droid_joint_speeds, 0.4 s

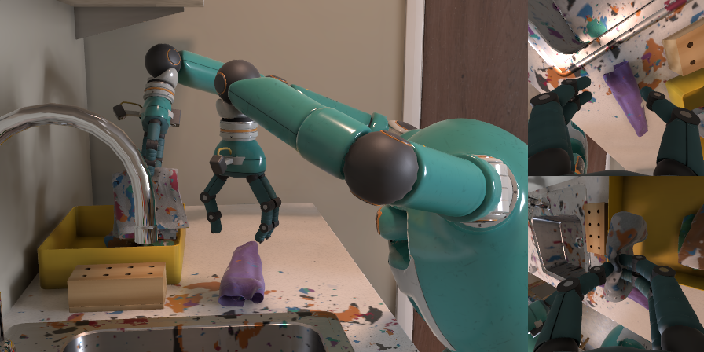R joints 135 36 -82 47 125 -80 128, 636 47 194, 10 49 -87, 12 -87 -48, 5, tips 0 -11 144, 12 11 146, -12 11 145. L joints 115 77 -58 104 -72 107 27, 473 238 133, 0 -1 -100, 86 -51 1, 69, tips 0 44 145, 12 -43 147, -12 -43 147. Torso joints 394. Base. Camera 501 1267 412, -6 -98 -18, -100 7 -1

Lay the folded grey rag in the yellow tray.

[-0.09, -0.12, 0.04, -0.23, -0.01, 0.04, -0.15, 1.00, 0.000, 0.000, 0.000, 0.000, 0.000, 0.000, 0.000, 0.000, 0.000, 0.00, 0.00, 0.00, 0.00, 0.00, 0.00, 0.00, 0.45, 0.000, 0.000, 0.000, 0.000, 0.000, 0.000, 0.000, 0.000, 0.000, 0.000, 0.000, 0.000, 0.000]
